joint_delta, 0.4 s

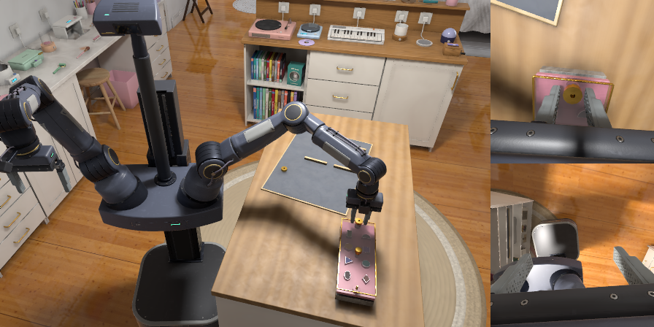R joints -12 11 14 67 -22 111 20, 396 -203 1284, 0 0 -100, 0 -100 0, 110. L joints -81 -43 -112 64 -55 81 125, 254 709 962, 0 0 -100, 23 97 0, 32. Torso joints 531. Base. Camera 1144 317 1983, -76 1 -65, 2 100 -1

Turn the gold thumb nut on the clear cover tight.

L484517453494539485820468 B500500500
